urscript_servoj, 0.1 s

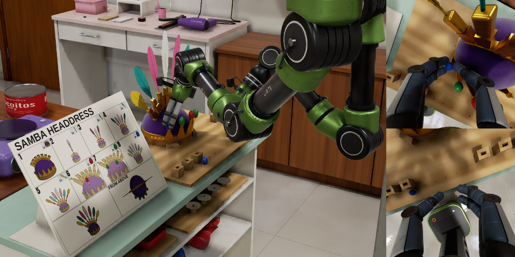R joints 18 -12 137 39 -99 103, 428 -263 106, 32 -12 -94, -38 -93 -1, 24, tips 0 -21 145, 12 20 146, -12 20 146. L joints -41 39 67 7 -67 137, 627 -210 104, 31 16 -94, 26 -96 -8, 8, tips 0 13 145, 12 -11 147, -12 -14 147. Torso joints 544. Base. Camera -159 1366 816, 38 -84 -39, -91 -41 0
servoj([0.3061, -0.2146, 2.3934, 0.6825, -1.7222, 1.7903]) # right
rq_move(206) # right
set_thumb([0.000, -0.021, 0.145]) # right
set_index([0.012, 0.020, 0.146]) # right
set_middle([-0.012, 0.020, 0.146]) # right
servoj([-0.7155, 0.6847, 1.1727, 0.1203, -1.1698, 2.3977]) # left
rq_move(238) # left
set_thumb([0.000, 0.013, 0.145]) # left
set_index([0.012, -0.011, 0.147]) # left
set_middle([-0.012, -0.014, 0.147]) # left
set_torso([0.544])
set_base([0.000, 0.000, 0.0000])

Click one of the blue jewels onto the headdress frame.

rq_move(205) # right
set_middle([-0.012, 0.021, 0.146]) # right
servoj([-0.7142, 0.6799, 1.1664, 0.1219, -1.1583, 2.3949]) # left
rq_move(255) # left
set_thumb([0.000, -0.003, 0.138]) # left
set_index([0.012, 0.000, 0.142]) # left
set_middle([-0.012, 0.000, 0.141]) # left
set_base([0.000, 0.000, 0.0001])
